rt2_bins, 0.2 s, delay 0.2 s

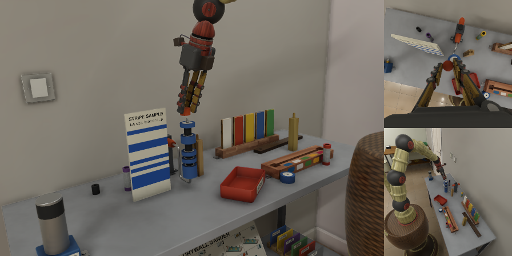R 567 319 278, 34 4 -94, 13 -99 0, 30. Camera -116 905 442, 72 -64 -25, -67 -74 -4

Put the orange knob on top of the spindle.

0 130 125 125 129 129 127 206
